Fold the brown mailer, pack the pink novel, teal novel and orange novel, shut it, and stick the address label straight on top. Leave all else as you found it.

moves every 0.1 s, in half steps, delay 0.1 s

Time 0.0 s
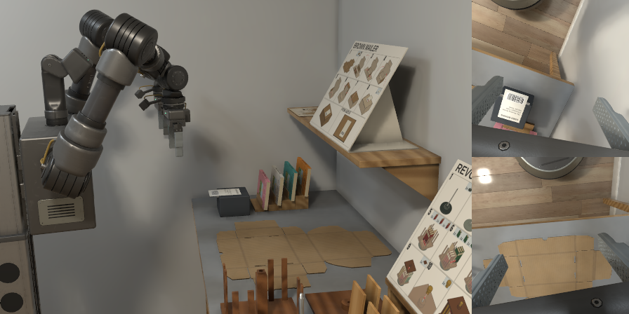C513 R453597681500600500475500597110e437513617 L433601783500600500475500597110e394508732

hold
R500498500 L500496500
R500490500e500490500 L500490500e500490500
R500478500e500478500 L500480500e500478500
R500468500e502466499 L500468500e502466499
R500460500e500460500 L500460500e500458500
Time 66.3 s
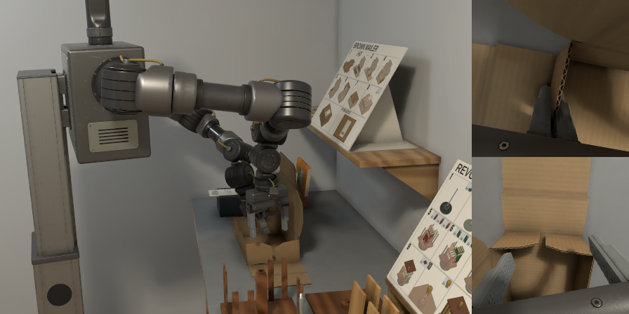C513 R520651648504600500410504456089e531552599 L522675713540592504510500401003e463583760

R520508460497460499500
R521508462497462499484
R521508462499462498500
R520508460499460498484
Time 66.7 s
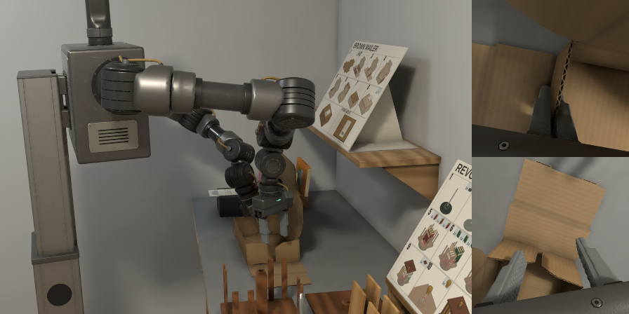C513 R523652640505600500426504433060e532550591 L522675714540592504510500401003e464583760

R518508461497460499500
R519510463497460499485
R521508462497462499500
R519508463497462499488
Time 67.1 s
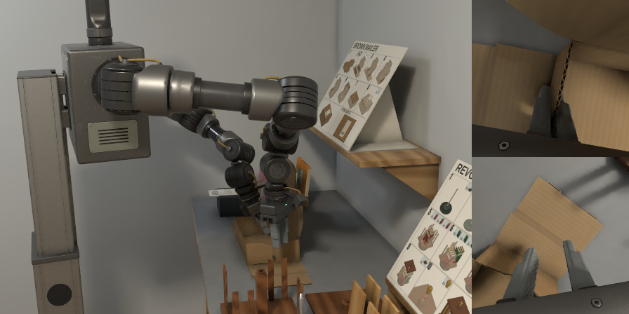C513 R526653631506600501448504415031e532549583 L522675714540592504510500401003e463583760

R518512464497460499500
R516518465498460501493e498498470
R512526467499462503500e496508471
R511532469497462504495e493524465
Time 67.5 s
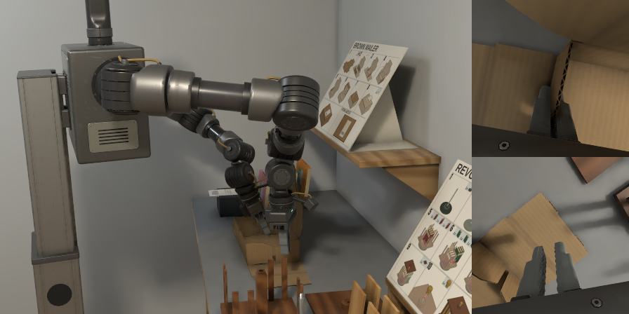C513 R529656624506600501473503404013e532548577 L522675714540592504510500401003e463583760

R510538470498460505500
R508542471498460505494
R508546471498462505500
R507552474498464505500e492534488
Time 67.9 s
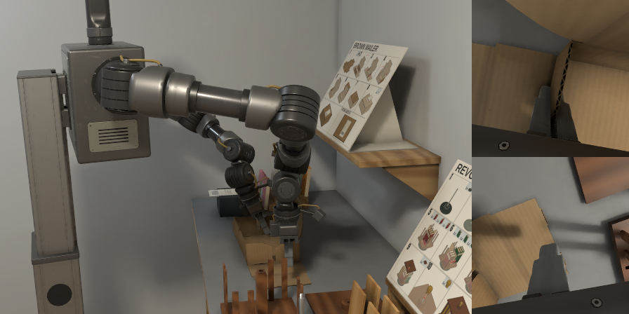C513 R530663618503600501501501400000e531553571 L522675713540592504510500401003e463583760

R505556484497476504500e488548490
R504556494
R503538501
R504516503
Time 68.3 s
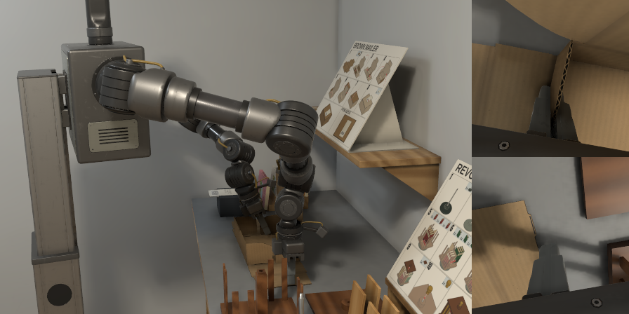C513 R531674614500600500515500401000e528562570 L522675714540592504510500401003e463583760

hold
hold
hold
R506510504
R509516504
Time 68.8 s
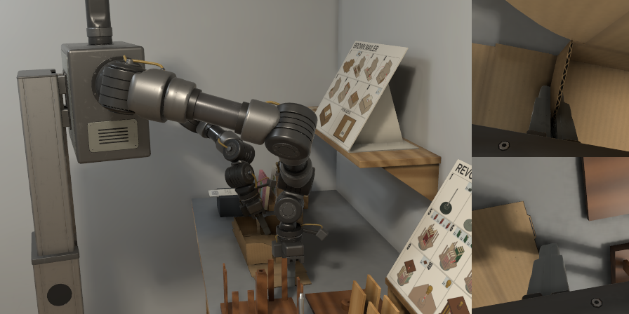C513 R531674614501600500515500401000e528562570 L522675714540592504510500401003e463583759

R507516505501498502500
R504512507
R501508511500500500500
R502504513
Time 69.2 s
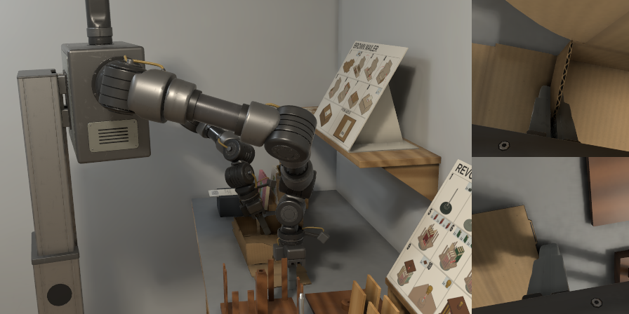C513 R531677615500600500515500401000e528564571 L522675714540592504510500401003e463583759

R503504514
R502504513
R503504510
R503502510
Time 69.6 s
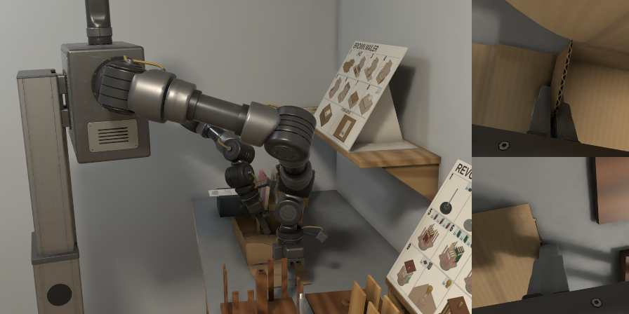C513 R531677616501600499515499401000e528564573 L522675714540592504510500401003e464583759

R503500510502500495500
R503496510503500487500
R503490510505500479500
R503486510508500471500
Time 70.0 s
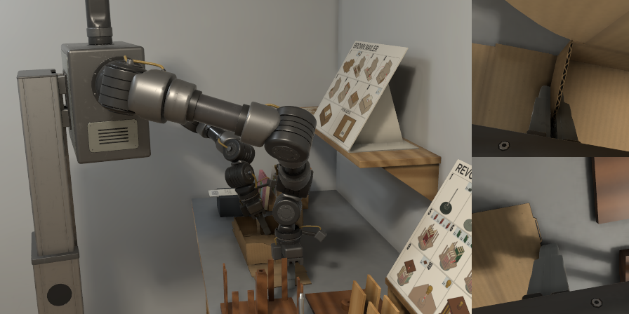C513 R531677616505600499515499401000e528564572 L522675714540592504510500401003e463583760

R504482512508500467500
R502478513508500467500
R501474515510500468500
R500474518512500471500e489518465
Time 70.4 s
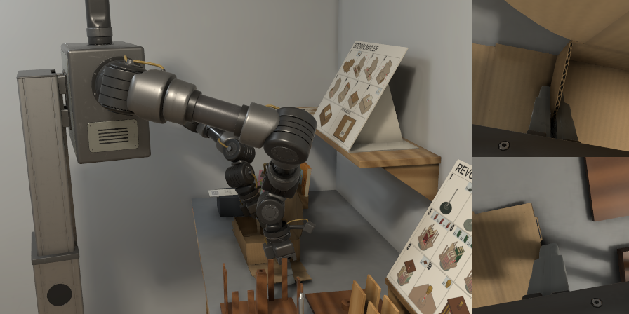C513 R531673617526597503515499401000e528564569 L522675714539592504510500401003e463583760

R501474520516500478500
R500474522519500484500
R499472530519500493500
R498474539518500500500
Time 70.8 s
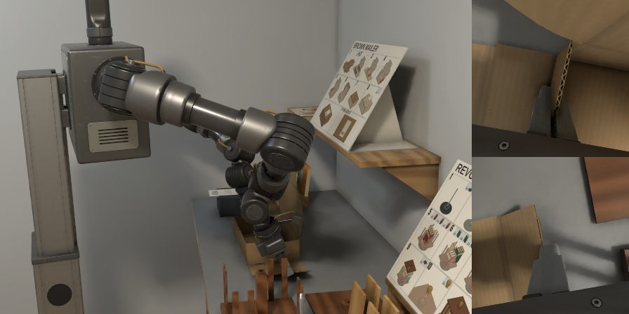C513 R531667619542590512515506401000e526567562 L522675714539592504510500401003e464583760

R497482547521500503500
R498490553529498503500
R499500555531498504500
R501506547531498504500
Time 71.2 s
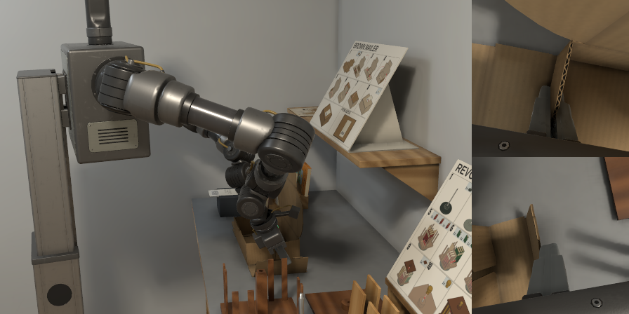C513 R530663626542588524514520403000e524567558 L522675714539592504510500401003e464583759

R503524532525500505500
R505542515520500503500
R506554508
R505556502e488534508
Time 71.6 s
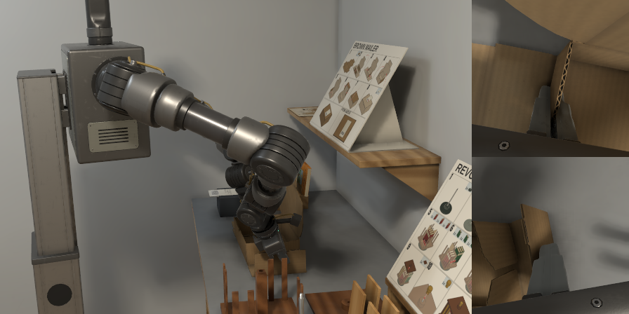C513 R530668633539583540514538408000e519574552 L522675714539592504510500401003e464583759

R504542503
R503524505
R503498505499500498500
R502476508496500497500
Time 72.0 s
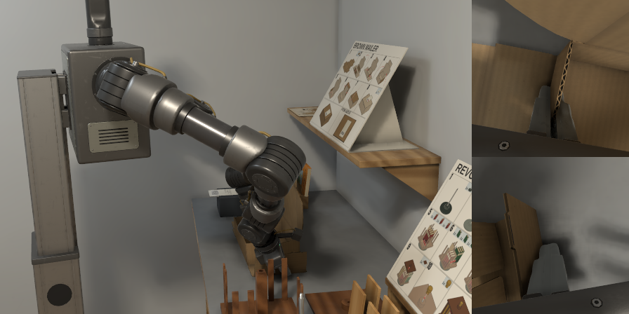C513 R530674633539582541514539409000e519577553 L522675714539592504511500401003e464583760

R500462513493500499500
R499456521491500500500
R499454530491500500500
R499458537
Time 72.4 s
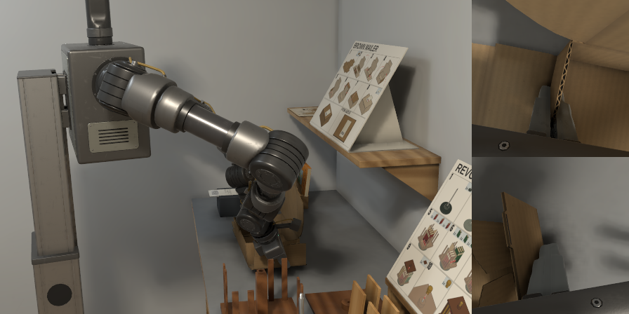C513 R530667635541584537514534407000e522572556 L522675714539592504511500401003e464583759

R499464537497500499500
R499470534500500500516e515482535
R500478531 L503518501
R501484529504500500537 L503516501501500497500
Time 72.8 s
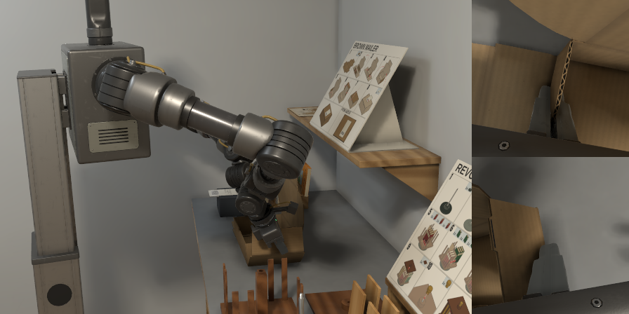C513 R529660640541584535515532406001e524570561 L522675714539592504511500401003e464583759

R500494527507500501500 L504510500500500496500
R501498524509500500537 L504504500500500491500
R502500521509500500500 L506500499
R499502521510500502500 L504498500502502490500
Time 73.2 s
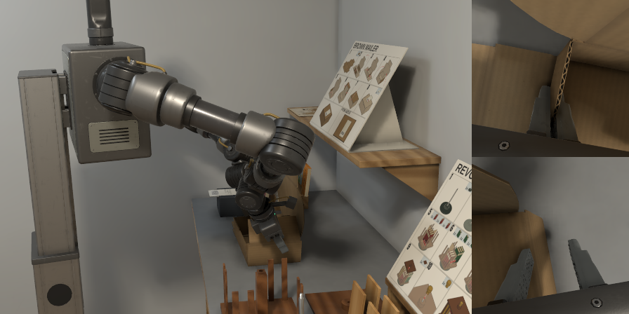C513 R529658645541583539515536408051e525569563 L522675714540592504511500401003e463583760

hold
L502502499
hold
hold
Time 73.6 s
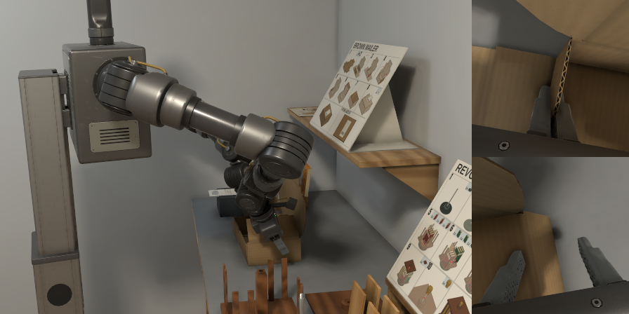C513 R529658648540581542514540410066e524571563 L523674714543590504510500401003e463583761

R501500515502500499500
R499500530503500501494
R496498540503500501500
R493500544500500500484
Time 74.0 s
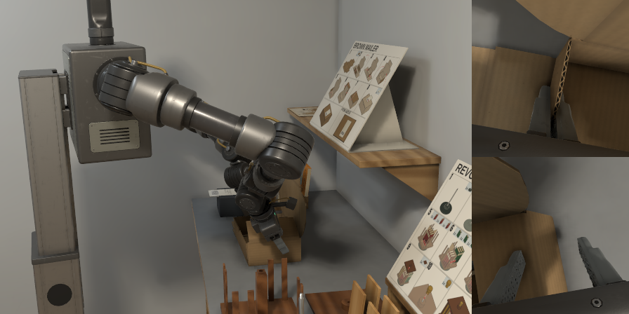C513 R529658650540581543514541410065e524571564 L523674714543590505510500401003e463583761

R492502538
R492506533496500500493
R492516520484500499500
R492526511471500497500e508500590
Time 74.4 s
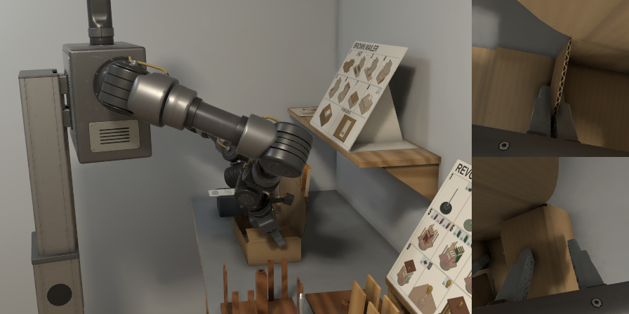C513 R527657657540581543514541410041e525573572 L523675714542590504510500401003e463583761

R495530503466500495500
R498532496464500496493
R500532491464500496500
R502532490466500495493
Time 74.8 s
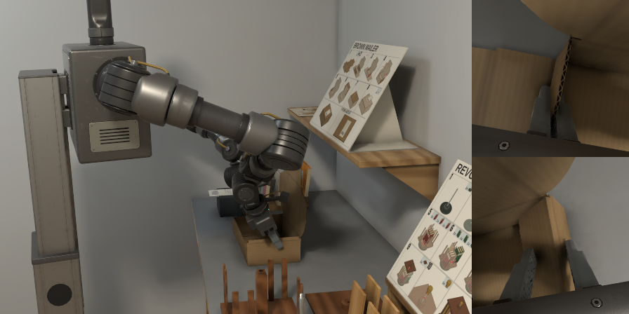C513 R526662659543587526515522404035e526574589 L523674714543590504510500401003e463583761

R501534493471502497500
R500538496479504497496
R501534493486502498500
R502532490493500499490
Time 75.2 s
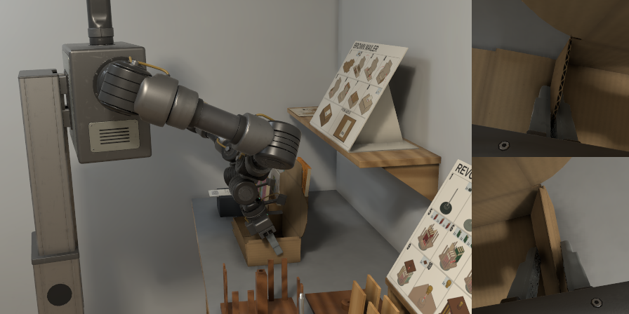C513 R526668658545589509515503401026e522577603 L523674714543590504510500400003e463583761

R503522487498500501490
R502516490501500502490
R503510492500500500491
R503508496500500500494
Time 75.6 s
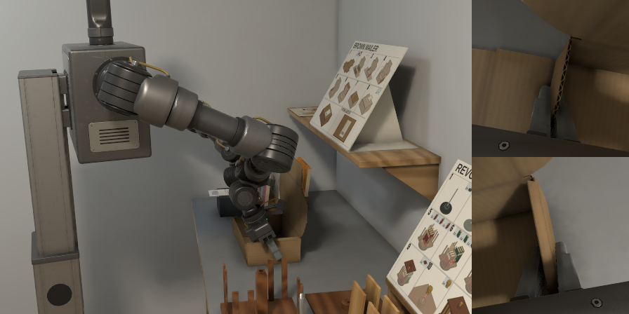C513 R526672656545589507514500401012e521579603 L523674714543590504510500400003e463583761

hold
R502508499
R502514499
R502522499500500500495
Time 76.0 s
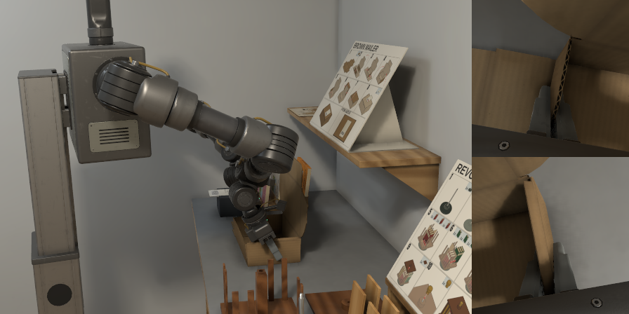C513 R526672656546589507514500401009e521579603 L523674714543590504510500400003e463583761

R502530499500500500509
R502536499501500502490
R502536499501500502497
R502536499
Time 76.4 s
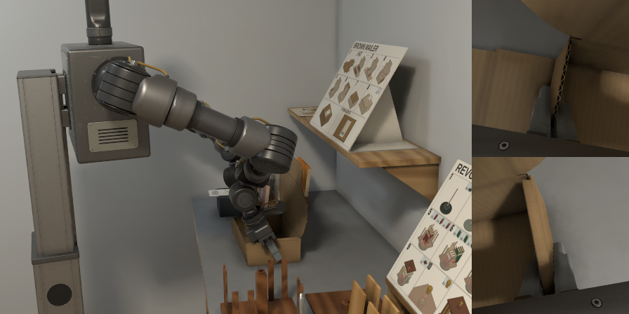C513 R526673656545589506514500401009e521580603 L522674714543590504510500401003e463583761

hold
R504528500500500496508
hold
hold
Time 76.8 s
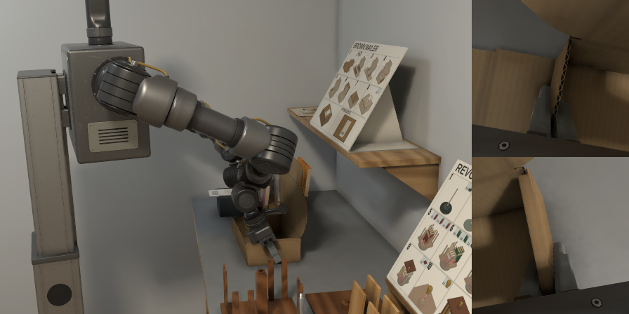C513 R526674656541591506514500401010e521580602 L522674714543590504510500401003e463583761

hold
hold
hold
R509522500503500489490 L503502501500500500515
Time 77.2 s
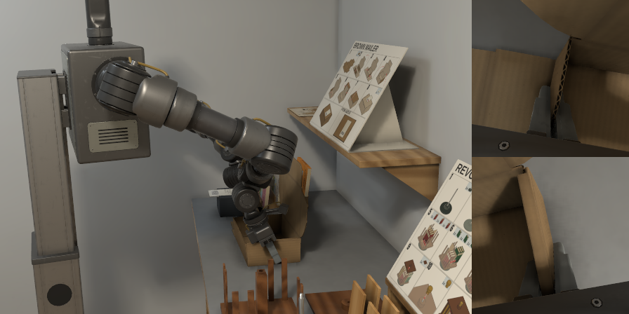C513 R526675656541591506514500401010e521580602 L522674714544590504510500401003e463583761

L503502501500500500517
L504498500
R509522500501500488500 L500490500
L486460498
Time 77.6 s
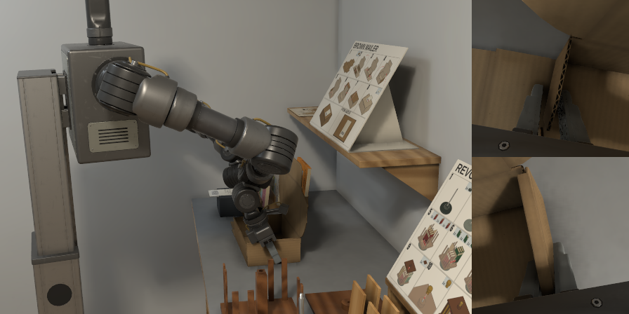C513 R526675656541591506514500401009e521580602 L522674714544590504510500401020e462583761

L471432501500500500497
L469418514500500504500
L473428532498498510491
L491452561497496517500
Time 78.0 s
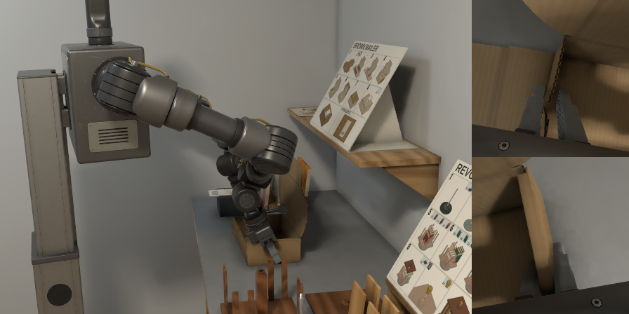C513 R526675656541591506514500401009e521580602 L516660715543590504510500401010e461576768

L506478587498496523492
L512500602498496528500
L508514604496496531500e495466521
L498530598496498531500
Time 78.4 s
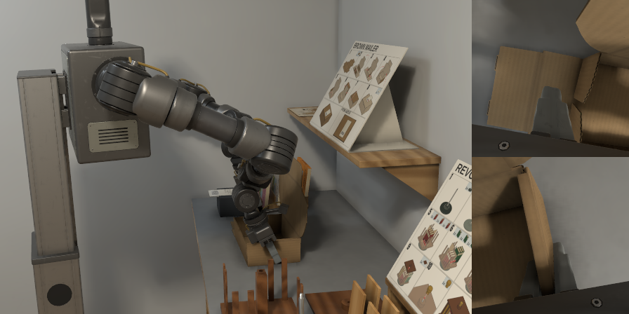C513 R526675656541591506514500401009e521580602 L516656729530595504512500401000e459570773

L491544592497500533500
L487560581497502533500
L488566569497502529500
L493564544497500517500
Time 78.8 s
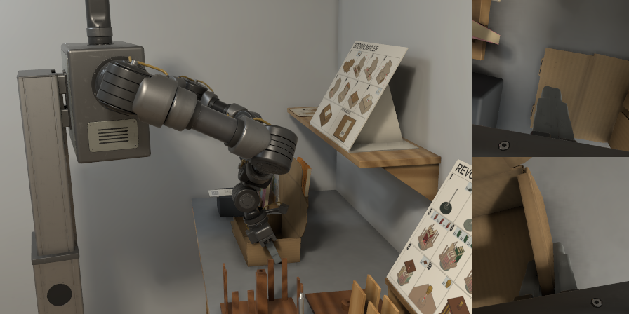C513 R526675656541591505514499401009e521580602 L514666750506600500513500401000e462569771

L498554519499500507500
L502534504
hold
hold
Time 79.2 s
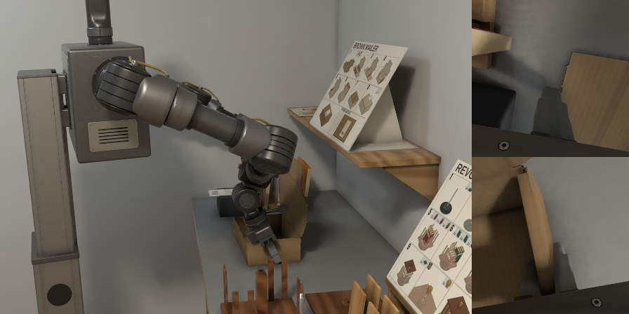C513 R526675656541591506514500401009e521580602 L512674754500600499512499401000e463573768

hold
L496510497500498500500
L493518495500496500500
L495518494
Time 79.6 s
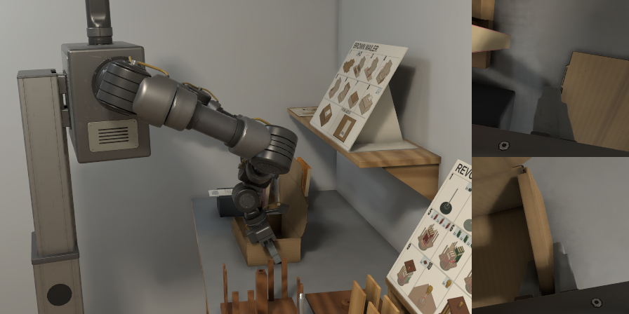C513 R526675656541591506514500401009e521580602 L512675753501600500513500401000e463573768

L500512496
L504508494
L504504491
L505504488
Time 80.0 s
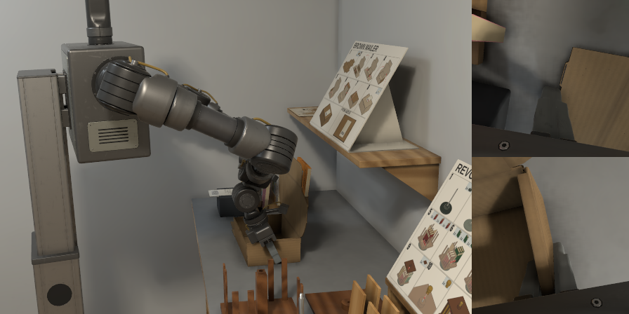C513 R526675656541591506514500401009e521580602 L511677752501600500514500401000e462575767

L505504488
hold
L505502488
L505500488498502496500
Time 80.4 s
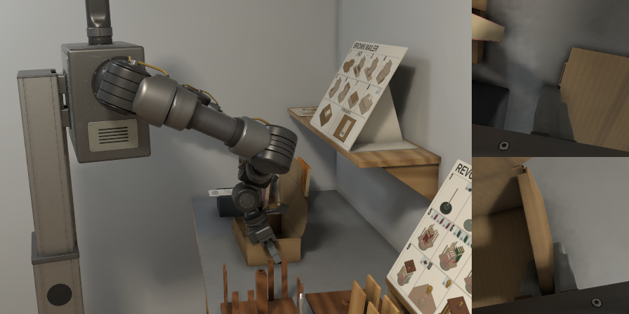C513 R526675656541591505515499401009e521580602 L511677752501600501515501401000e462575767

L506496490499502489500
L505490488500500478500
L505486488502500470500
L506482486501502466500
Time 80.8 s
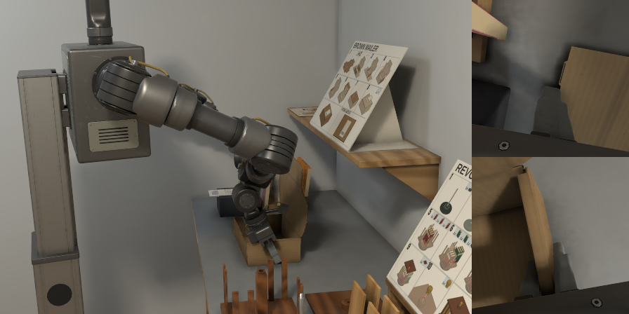C513 R526675656541591505515499401009e521580602 L511675752514599504515502401000e456575774

L508480485500502464500
L507476483496500466500
L506474481493500470500
L507474478489502474500
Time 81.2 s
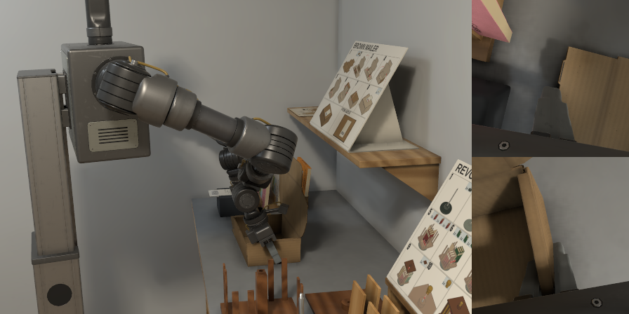C513 R526675656541591505514499401009e521580602 L511671751534594505515500401000e447575780

L507474474487502480500
L507474470485500488500
L508474462481500494500
L510482454476502497500
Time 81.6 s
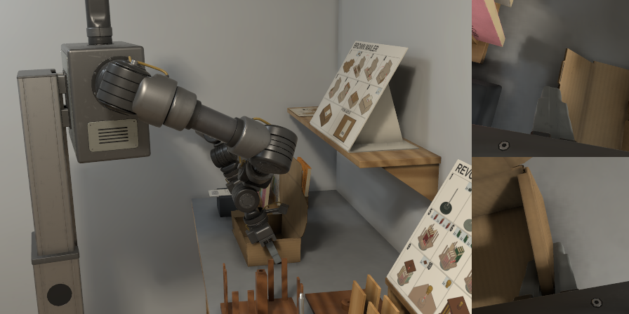C513 R526675656541591505514499401009e521580602 L512664747546589497515489402000e438574786

L513492446471502497500
L514502448469502496500
L515508454469502496500
L510526472473500496500
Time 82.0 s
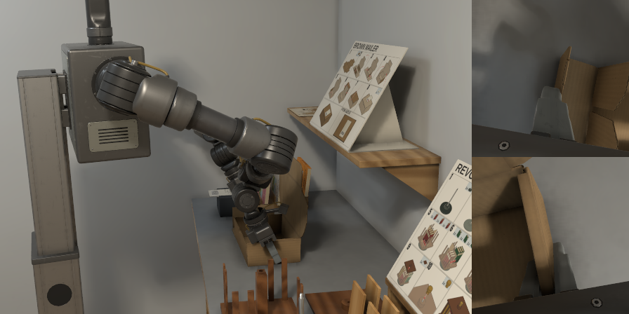C513 R526675656541591505514500401009e521580602 L514663738548586482514472405000e437575786

L509544487480500497500
L507556496
L508556498e507526483
L505544497e509518487
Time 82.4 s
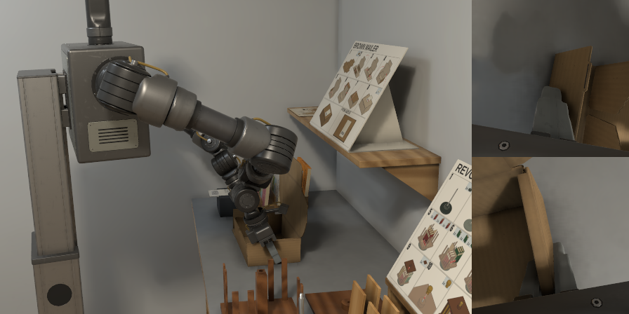C513 R526675656541591505514499401009e521580602 L515671735550582473513462409000e435581784

L504526498
R507522501 L504502494
L505480488503500501500
L505462484507500501500
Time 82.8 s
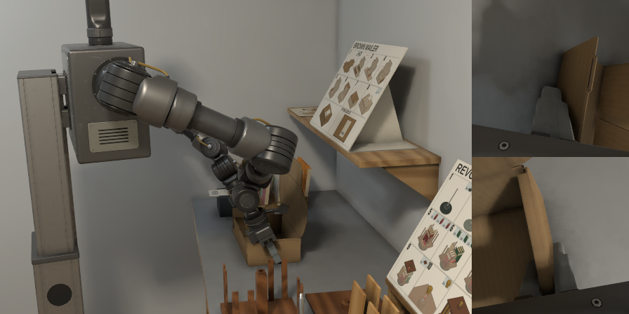C513 R526675656541591505514499401009e521580602 L515673736550582473513462408000e436583783

L507454478507500501500
L509454469507502501500
L510458463
L510464461503502501500
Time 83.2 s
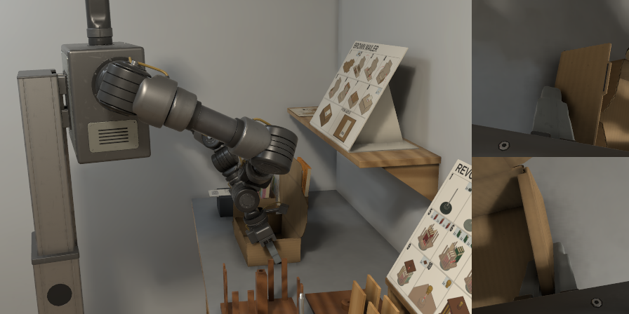C513 R526675656541591505514499401009e521580602 L515664732549584478513468406000e438579784

L509472464500500500516
L509480469497500499500
L510486475496500500538
L508492476493500499500
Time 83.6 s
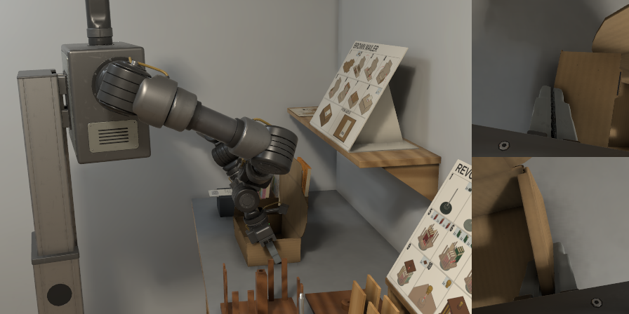C513 R526675656541591505514499401009e521580602 L516658726550584478513467406010e441577784

L509498478490500498540
L509502478490500498534
L508504480490500498500
L506504477493500499500
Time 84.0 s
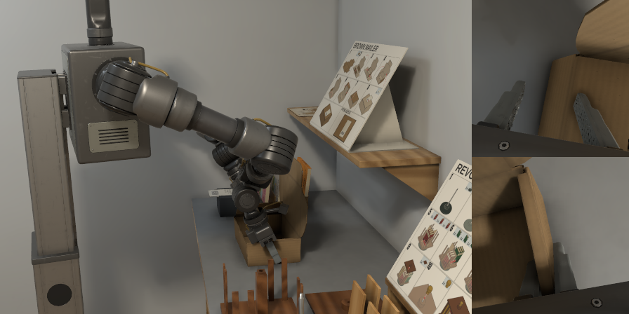C513 R526675656541591505514499401009e521580602 L517657721551582472513461409065e441578783

L506502472496500500495
L509500464
L509502460498500501484
L508504462500500500500
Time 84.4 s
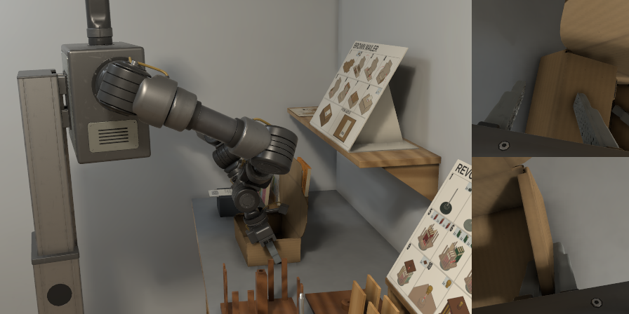C513 R526675656541591505514499401009e521580602 L518657715551581470513458410053e442580781

L506508468505500502493
L503516479517500503500
L499524489528500506500e544498468
L499530498535502507500e551496463
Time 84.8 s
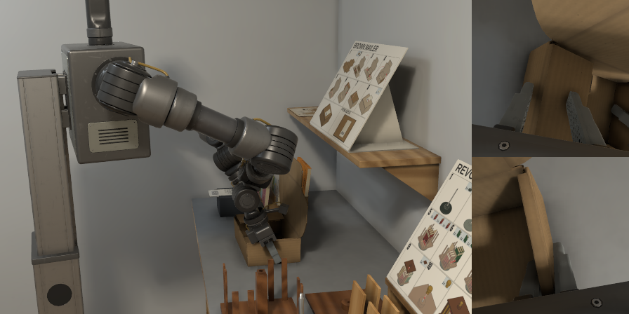C513 R526675656541591505514499401009e521580602 L518659710551583476514465407041e447582777

L499534503535502507493
L500536509534500505500
L501536511532498506490
L502538508525498505493
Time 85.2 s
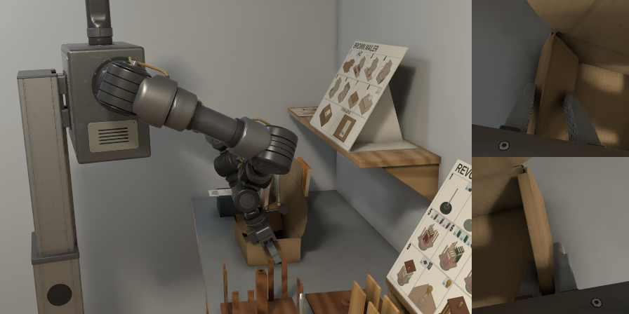C513 R526675656541591505515499401009e521580602 L518665711547588498514490402026e458582767

L502540504521498505500
L502536508513498503497
L501530511505500502485
L501522515503500501500
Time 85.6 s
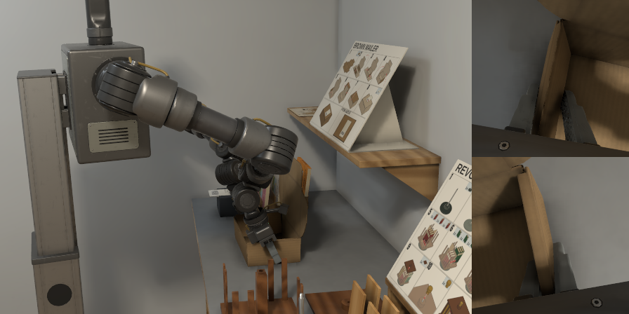C513 R526675656540591506515500401009e521580602 L518670710546589506515499401027e460585762

L502516513
L502512508501500502491
hold
hold
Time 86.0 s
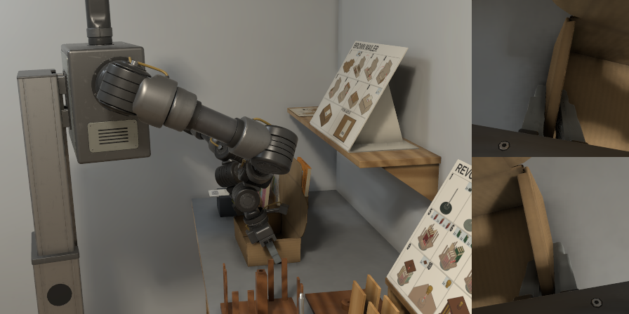C513 R526675656540591506515500401009e521580602 L517672712546589507515500401012e460585762

L502514504
L502522504
L504530503501500502506
L504534503
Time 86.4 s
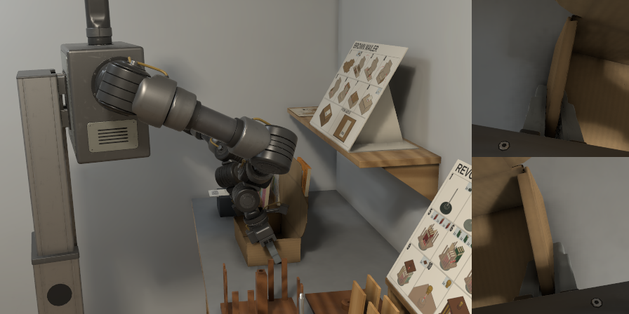C513 R526675656540591506515500401009e521580602 L517673712545589507515500401010e460586762

L505534502
L505532502
L507528501501502493508
hold
